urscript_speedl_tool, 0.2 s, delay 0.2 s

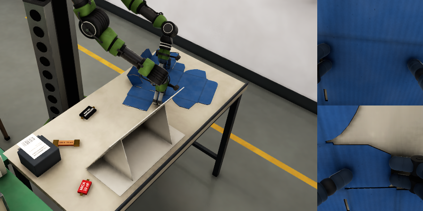R 78 1210 1303, 3 100 6, -34 7 -94, 42, tips 0 -29 129, 12 30 131, -12 30 131. L 86 1194 1495, 1 100 0, -34 1 -94, 101, tips 0 60 145, 12 -59 146, -12 -58 146. Base. Camera 2012, 4 69 72, 100 -5 0

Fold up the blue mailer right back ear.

speedl(in_tool([0.004, -0.019, -0.058, 0.15, -0.01, 0.00]), a=5) # right
rq_move(175) # right
set_thumb([0.000, 0.000, 0.000]) # right
set_index([0.000, -0.008, 0.002]) # right
set_middle([0.000, 0.000, 0.000]) # right
speedl(in_tool([0.000, 0.000, 0.000, 0.00, 0.00, 0.00]), a=5) # left
rq_move(55) # left
set_thumb([0.000, 0.000, 0.000]) # left
set_index([0.000, 0.000, 0.000]) # left
set_middle([0.000, 0.000, 0.000]) # left
set_base([0.000, 0.000, 0.00])
